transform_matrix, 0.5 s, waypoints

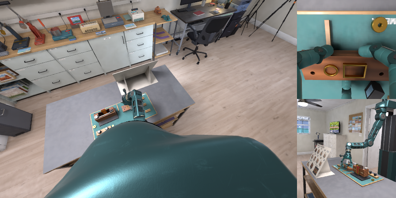R 536 -7 43, 15 1 -99, -43 -90 -8, 60, tips 0 -33 151, 27 16 150, -44 25 153. Base. Camera 92 -24 858, 46 -18 -87, -35 -94 0
matrix: 0.892 -0.426 0.152 0.536 -0.432 -0.902 0.013 -0.007 0.131 -0.077 -0.988 0.043; gripper: 0.060; thumb: 0.000 -0.033 0.151; index: 0.027 0.016 0.150; middle: -0.044 0.025 0.153
base: 0.000 0.000 0.000

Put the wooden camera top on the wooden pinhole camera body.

matrix: 0.849 -0.398 0.347 0.540 -0.431 -0.902 0.020 0.018 0.305 -0.167 -0.938 0.139; gripper: 0.045; thumb: 0.000 -0.026 0.148; index: 0.018 0.010 0.146; middle: -0.020 0.011 0.147
